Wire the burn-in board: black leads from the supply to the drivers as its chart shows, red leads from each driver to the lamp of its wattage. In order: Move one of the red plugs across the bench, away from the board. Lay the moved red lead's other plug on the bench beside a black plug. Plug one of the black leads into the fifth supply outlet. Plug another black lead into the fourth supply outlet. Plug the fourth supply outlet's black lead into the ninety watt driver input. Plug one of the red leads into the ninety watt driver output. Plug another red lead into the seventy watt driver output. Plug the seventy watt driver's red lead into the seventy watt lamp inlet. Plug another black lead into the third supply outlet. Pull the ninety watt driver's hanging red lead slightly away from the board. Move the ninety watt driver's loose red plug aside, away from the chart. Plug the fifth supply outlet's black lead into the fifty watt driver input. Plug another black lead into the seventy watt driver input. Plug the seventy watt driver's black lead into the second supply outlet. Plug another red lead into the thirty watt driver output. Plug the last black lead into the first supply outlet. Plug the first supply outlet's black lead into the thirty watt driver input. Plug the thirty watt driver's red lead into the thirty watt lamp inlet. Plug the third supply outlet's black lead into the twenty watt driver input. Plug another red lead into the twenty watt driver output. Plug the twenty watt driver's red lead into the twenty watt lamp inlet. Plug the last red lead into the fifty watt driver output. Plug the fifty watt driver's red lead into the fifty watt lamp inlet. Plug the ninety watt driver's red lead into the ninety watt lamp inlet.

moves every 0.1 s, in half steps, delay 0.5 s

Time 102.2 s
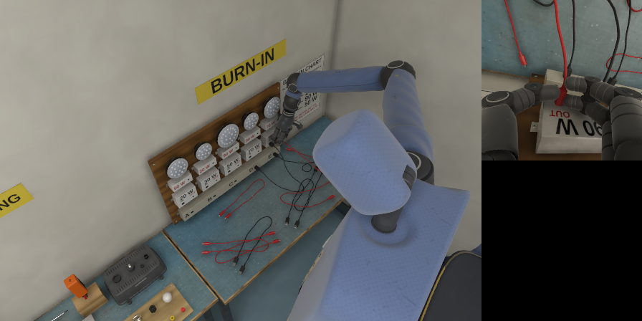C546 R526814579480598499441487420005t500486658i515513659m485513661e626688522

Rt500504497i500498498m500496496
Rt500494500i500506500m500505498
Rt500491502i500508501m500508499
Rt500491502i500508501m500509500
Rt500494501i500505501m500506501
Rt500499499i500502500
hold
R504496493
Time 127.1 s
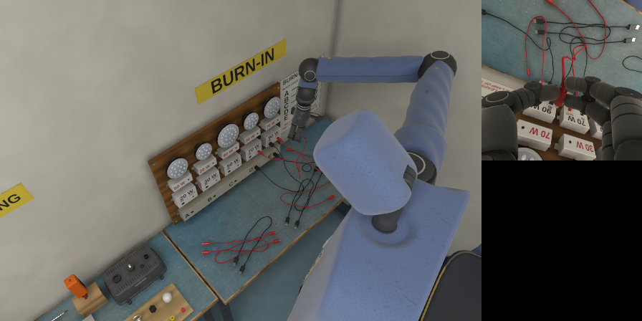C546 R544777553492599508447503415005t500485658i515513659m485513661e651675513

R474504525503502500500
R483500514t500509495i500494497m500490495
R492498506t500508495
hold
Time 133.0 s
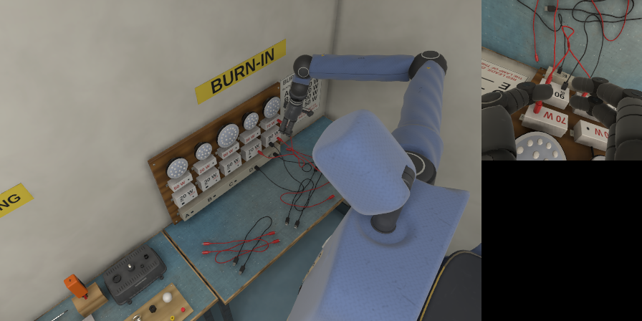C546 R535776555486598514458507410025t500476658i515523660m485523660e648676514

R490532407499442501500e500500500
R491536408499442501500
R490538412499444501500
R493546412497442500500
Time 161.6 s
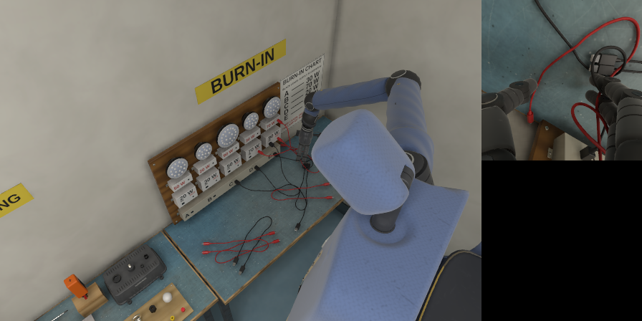C546 R555842584489599506480503402081t500448677i515552679m485551680e633696518

Rm500502500
Rm500503500
hold
Rm500503500
hold
Ri500500499
Rt500497500i500504500m500506501
R506492494t500494500i500508500m500510501
R506486491i500508500m500511500
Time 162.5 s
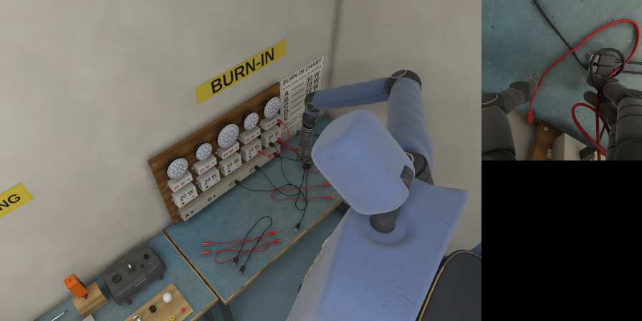C546 R555842584489599506480503402078t500448677i515549678m485549677e633696518

R507478487i500507500
R508472486m500506499
R511464483
R514460483m500503500
R515456481i500499501
R518454481i500498501m500502500
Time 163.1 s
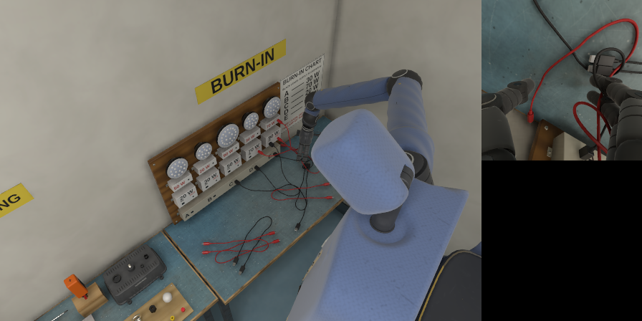C546 R556840583489599506480503402092t500443677i515557678m485558678e635694518

R521452481i500497501
R524452481i500496500
R524452484i500496500
R518456487i500495500m500506499
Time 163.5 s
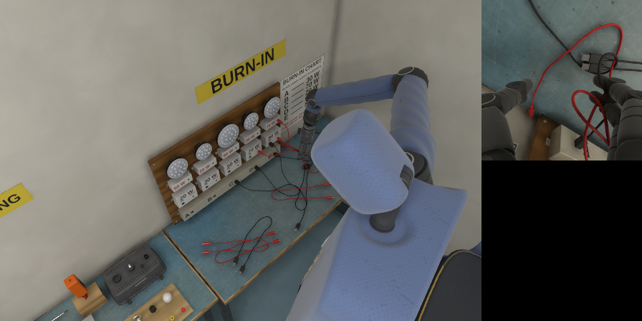C546 R557833581489599507479504402093t500443677i515560678m485557678e640691517

R513464490
R511472491m500505499
Ri500496500m500505499
R506490497
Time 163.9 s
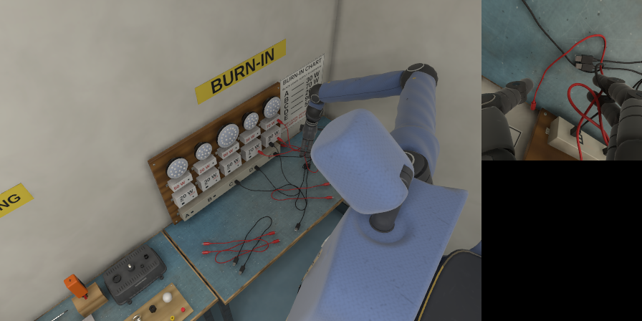C546 R561825578489599507479505402092t500442677i515559678m485555679e647686514

hold
hold
hold
Rt500492500i500506500m500513499
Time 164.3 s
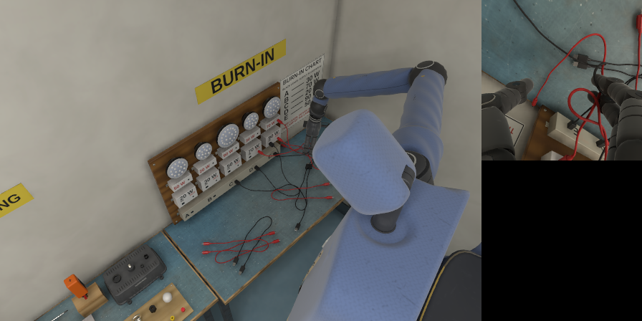C546 R562820577489599507480504402092t500442677i515557678m485556678e650684513

Rt500483500i500517500m500524498
Rt500476500i500528499m500531497
Rt500481500i500528498m500535495
Ri500521497m500529494
Rm500522493
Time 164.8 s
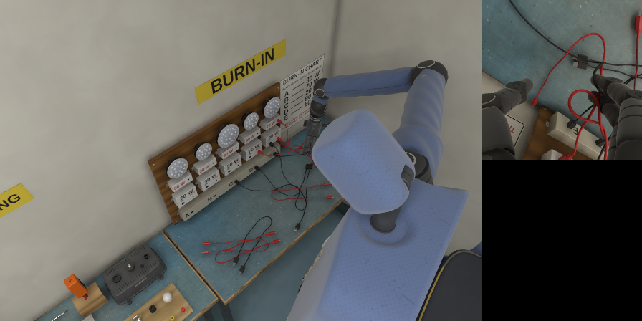C546 R563820577489599506480504402092t500442677i515556678m485557678e650684513

Rm500515494
Ri500499500m500511495
Ri500496501m500509496
Ri500493502m500507497
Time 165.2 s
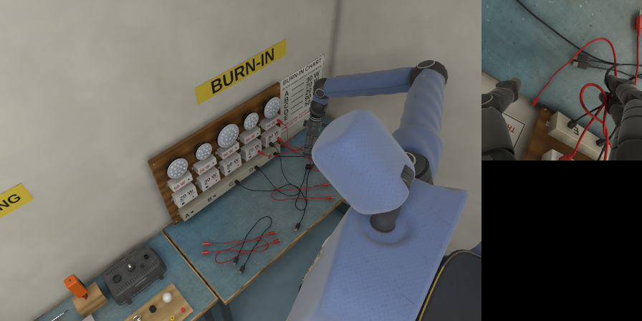C546 R562820577489599507479504402145t500418677i515587677m485584678e650684513

Ri500492502m500506497
Ri500491502m500505497
Ri500492502m500504497
Ri500493502m500505497
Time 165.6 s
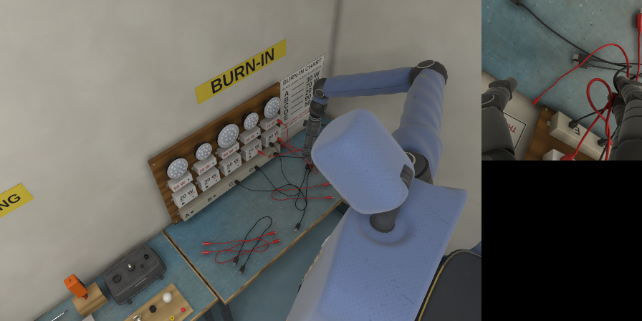C546 R562820577489599507478505402152t500416677i515593675m485591677e650684513

Ri500494501m500506497
Ri500494501m500506497
Ri500495501
hold
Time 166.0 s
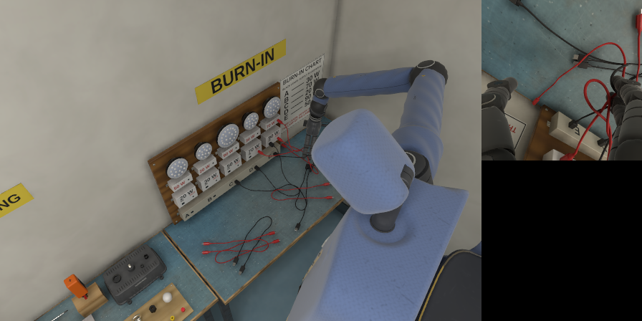C546 R563819577489599507479505402147t500416677i515586677m485586678e650684513

Rm500498502
Ri500498501m500508498
Rm500511497
Rm500514496
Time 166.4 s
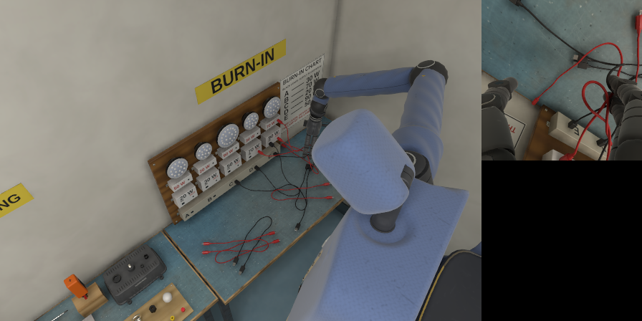C546 R563820577489599507479504402143t500416677i515581678m485583678e650684513

Rm500513496
Rm500513496
Rm500513495
Rm500513495
Rm500513494
Rm500513494
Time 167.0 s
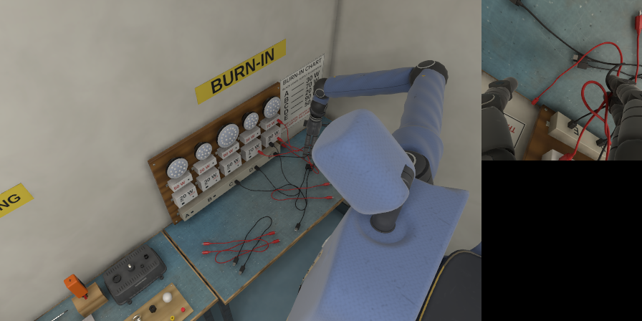C546 R563820577489599507479504402145t500416677i515581678m485586678e650684513

Rm500513495
Rm500512495
Rm500512495
Rm500514494
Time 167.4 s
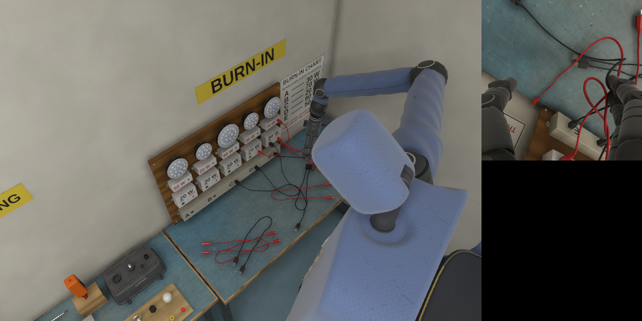C546 R562820577489599507479505402147t500416677i515581678m485589678e650684513

hold
Rm500514493
Rm500515492
hold
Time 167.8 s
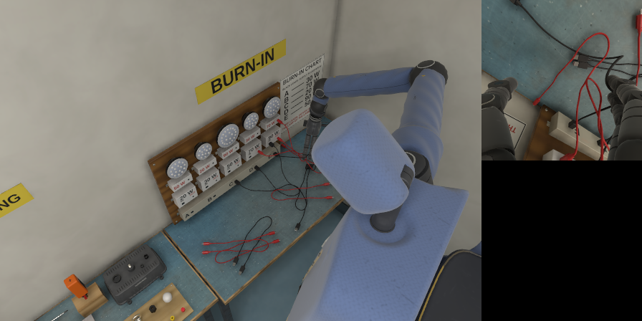C546 R562820577489599507479505402148t500416677i515581678m485591677e650684513

Ri500504500m500500499
Ri500511497m500498500
Ri500511497m500498500
Ri500511496m500497500
Ri500508497m500497500
Ri500507498m500497500
Ri500506498m500496500
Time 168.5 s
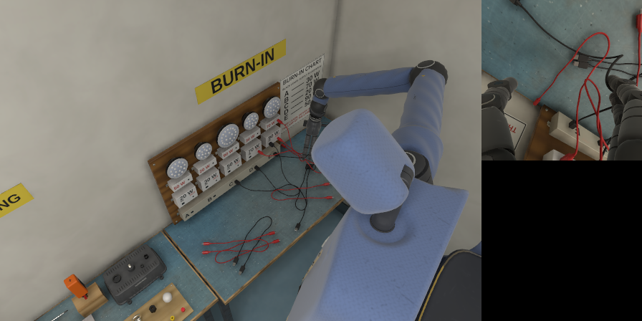C546 R563820577490599507479505402149t500416677i515586678m485590678e650684513

Ri500505498m500496500
Ri500506497m500495500
Rm500495500
Ri500505498m500495500
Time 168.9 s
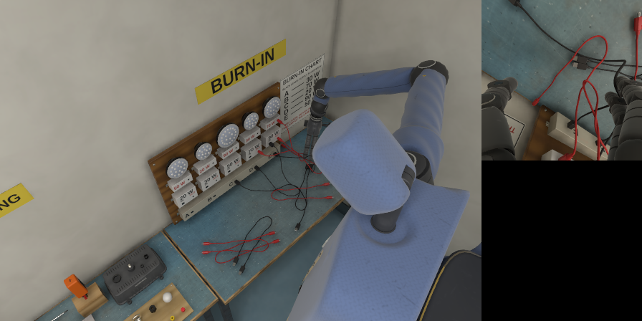C546 R563819577489599506480504402152t500416677i515596674m485585679e650684513

Ri500504499m500494500
Ri500502499m500494500
R501492499t500504499i500476508m500497499
R507484504501502499500t500509500i500470509m500490500
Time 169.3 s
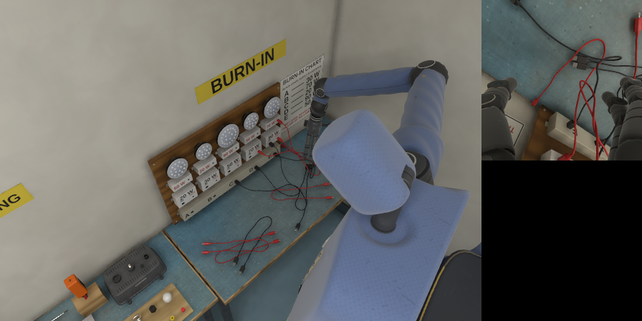C546 R563819577489599506481504402152t500416677i515604671m485580679e650684513

R512476511500504497500m500490499
R514470517500504497500t500507500i500484502m500496500
R513466524500504497500t500505500i500487501m500497500
R510466530501506496500t500504500i500488500
